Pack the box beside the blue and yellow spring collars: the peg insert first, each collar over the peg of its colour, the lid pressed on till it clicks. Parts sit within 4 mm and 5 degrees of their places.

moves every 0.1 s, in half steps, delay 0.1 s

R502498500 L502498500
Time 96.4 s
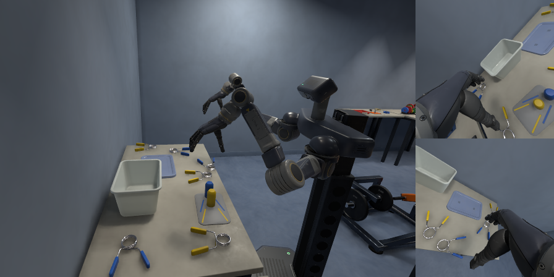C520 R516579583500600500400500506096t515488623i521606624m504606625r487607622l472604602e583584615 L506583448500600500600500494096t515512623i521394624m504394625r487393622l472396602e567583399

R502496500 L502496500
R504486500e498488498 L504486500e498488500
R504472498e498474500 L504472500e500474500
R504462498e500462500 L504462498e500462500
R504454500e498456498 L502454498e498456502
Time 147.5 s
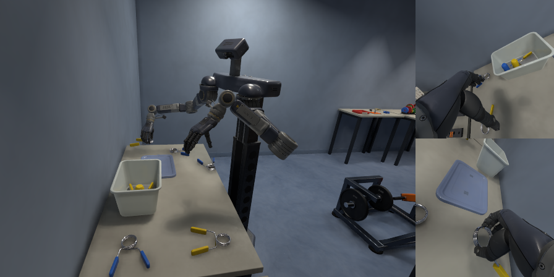C520 R402649629499600500486500401049t516514625i522577625m504578626r487572622l472573609e475592675 L496590467500600500588500548096t515512623i521394624m504394625r487393622l472396602e584579458

R495476444500536504500
R493476444500538504500
R493478442500538502500
R493476438500538502500
R493472434500538502500e476486495
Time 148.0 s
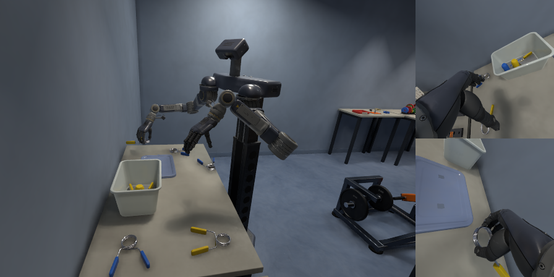C520 R399643613498600502453500412049t515514625i522577625m504578626r487572622l472573609e477593675 L497590467500600500588500548096t515512623i521394624m504394625r487393622l472396602e584579458

R491470428502538502500
R488468422502538502500
R490466414500538502500
R488464408502538504500
R486462405502536504500
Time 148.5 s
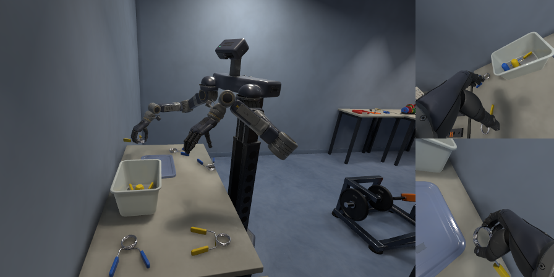C520 R395634588497600505422501437049t515514625i522577625m504578626r487572622l472573609e461590667 L497590467500600500588500548096t515512623i521394624m504394625r487393622l472396602e584579458

R486460403502534502500
R486460403502532502500
R485460401502530502500e425472399
R487460400504528502500e431464393
R488460402504526504500e443462386
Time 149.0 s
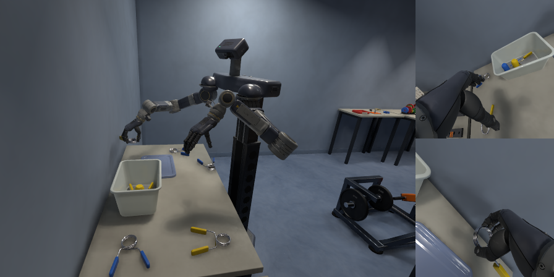C520 R390624561498600508407501463049t515514625i522577625m504579626r487572622l472573609e441584641 L496590467500600500588500548096t515512623i521394624m504394625r487393622l472396602e584579458

R488462404502522502500e457464388
R488464410502520502500e471466391
R491468424502516502500e482468403
R493474440502512502500e491470424
R497484470e496484456
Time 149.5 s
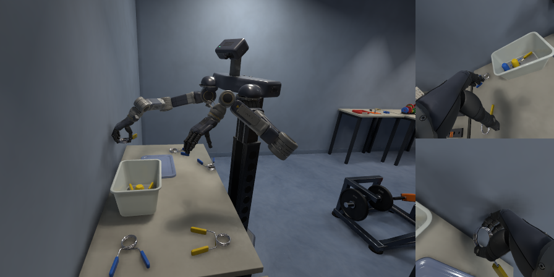C520 R387615537499599510402501481049t516514625i522577625m504578626r487571622l472573609e433575614 L497590467500600500588500548096t515512623i521394624m504394625r487393622l472396602e584579458

R500494494
R500498504500498502500
Rt498538489r501496499
hold
B500505500
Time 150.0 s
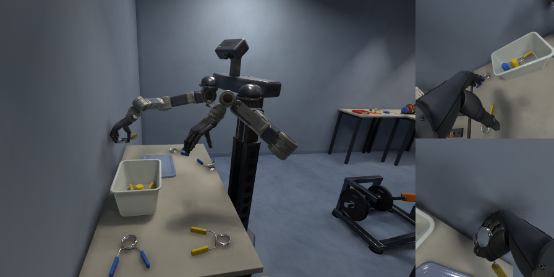C520 R387614536498599511402500481049t517514625i522577625m504578626r487571622l472573609e433575612 L497590467500600500588500548096t515512623i521394624m504394625r487393622l472396602e584579458

B499515500
B497526500
B496536501
B496544501
B496550501
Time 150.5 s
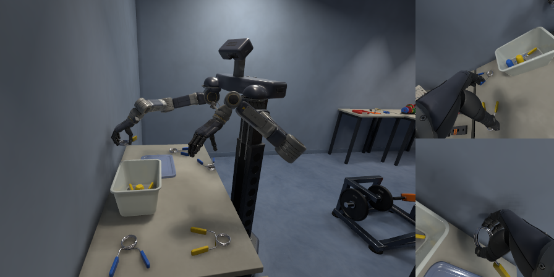C520 R394615526498599510402500480049t514513624i522576625m504578626r487573622l472573609e439575604 L504590457500600500588500548096t515512623i521394624m504394625r487393622l472396602e590579450

B495554501
B495557501
B495559500
B495558500
B494555501
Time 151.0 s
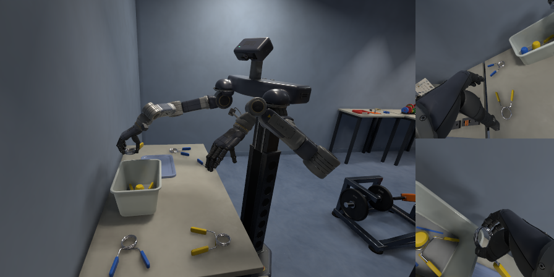C520 R413615496498599511402500480049t513513624i522576625m504578626r487573622l472573609e460575573 L523590427500600500588500548096t515512623i521394624m504394625r487393622l472396602e611579419

B495550501
Rt503538489i498479495m500486495r501494499 B496543501
B497535501
B498527500
B499517500
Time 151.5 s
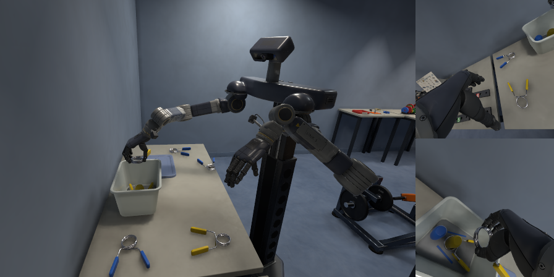C520 R427614476498599511402500480049t514513624i521576625m503578625r487572622l472573609e472575554 L537590407500600501587500549096t515512623i521394624m504394625r487393622l472396602e623579400

hold
hold
hold
hold
hold
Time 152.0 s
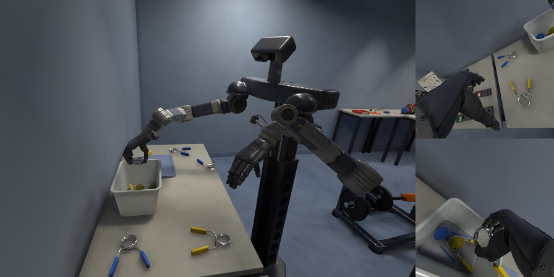C520 R427615476498599510402500480049t514513624i521576625m503578625r487572622l472573609e473575552 L537590407500600500587500549096t515512623i521394624m504394625r487393622l472396602e624579398

hold
R504528496504502502500
R504562494508506502500
R506582494508506502500
R504586494506504502500e513530477
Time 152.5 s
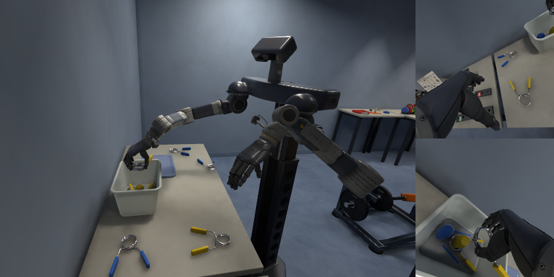C520 R428626474497599515402500483049t515513624i521576625m503578625r487572622l472573609e475580548 L537590406500600500587500549096t515512623i521394624m504394625r487393622l472396602e625579399

R504578498e511526483
R502558500e510522490 L502498504
R502530502
R502508502500502502500
hold
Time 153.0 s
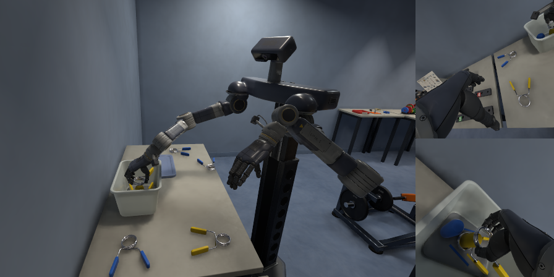C520 R428640473497599516401500484049t515513624i521576625m503578625r487572622l472573609e477584546 L537590407500600500587500549096t515512623i521394624m504394625r487393622l472396602e625579399

hold
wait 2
R502496506
R500496506
hold
hold
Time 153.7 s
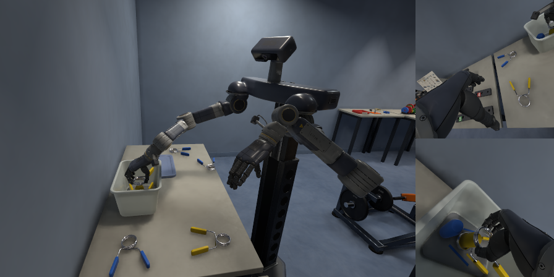C520 R428640474497599516401499484049t515513624i521576625m503578625r487572622l472573609e477585546 L537590407500600500587500549096t515512623i521394624m504394625r487393622l472396602e625579399

hold
R502524504
R500552506
R502558504
R500552504
R500544504
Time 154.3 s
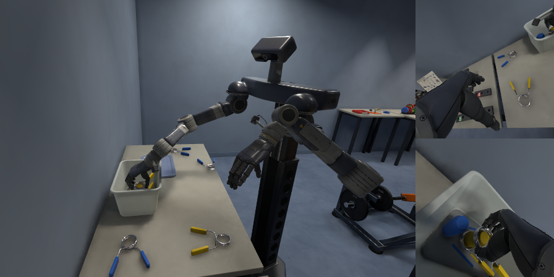C520 R428649474497599516401499484049t515513624i521576625m503578625r487572622l472573609e479589546 L537590407500600500587500549096t515512623i521394624m504394625r487393622l472396602e625579399

R502534502e506508490
R502526502e504502492
R502520502
R502510502
hold
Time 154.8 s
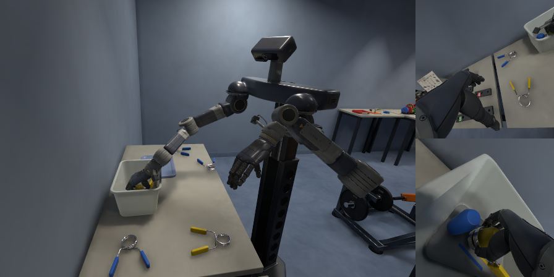C520 R428659474497599516401499484049t514513624i521576625m503578625r487572622l472573609e481592544 L537590407500600500587500549096t515512623i521394624m504394625r487393622l472396602e625579399

hold
Rt502530493i499484497m501490497r501496499
Rt500510499i500495499m500496499r500499500
Rt500499500i500501500m500501500r500501500l500501500
Rt500498500i500502500m500502500r500502500l500503500
Rt500498500i500503500m500503500r500504500l500504500
Rt500497500i500504500m500504500r500505500l500505500
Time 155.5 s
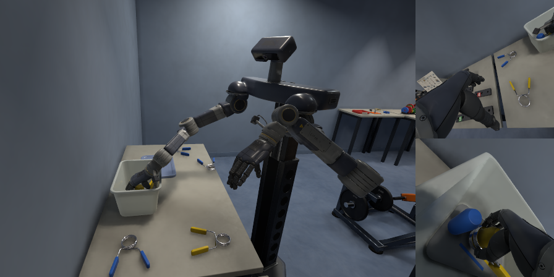C520 R428659474497599517401499484054t515510624i521578625m503580625r487574622l472575609e481592544 L537590407500600500587500549096t515512623i521394624m504394625r487393622l472396602e625579399

Rt500490499i500511500m500511500r500514500l501512500
Rt500488499i500514500m500514500r500516500l501515499
Rt500492500m501509500r500515499
Rr500508499l500505498
Rl500504499
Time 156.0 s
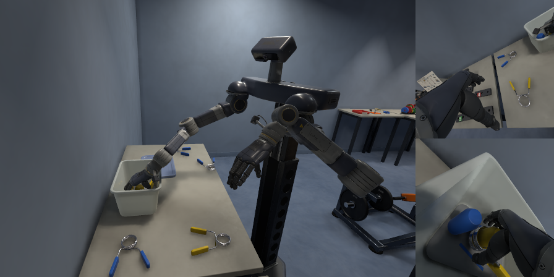C520 R428659474497599517401499484080t515498624i521593625m504594625r487594622l473592608e481592544 L537590407500600500587500549096t515512623i521394624m504394625r487393622l472396602e625579399

Rt500501500
Rl500501500
Rl500501500
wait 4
R500496502
hold
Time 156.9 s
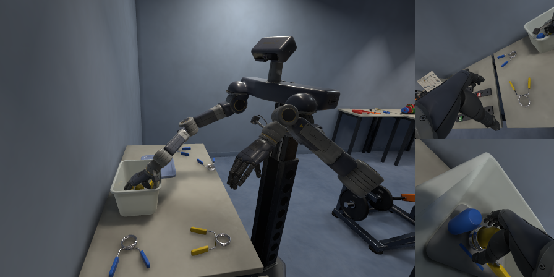C520 R428659474497599517401499484079t515499624i521594625m504594625r487594622l472596607e480592544 L537590407500600500587500549096t515512623i521394624m504394625r487393622l472396602e625579399

R502492502
R502466504
R500436504
R502412502
R502398502e480458511
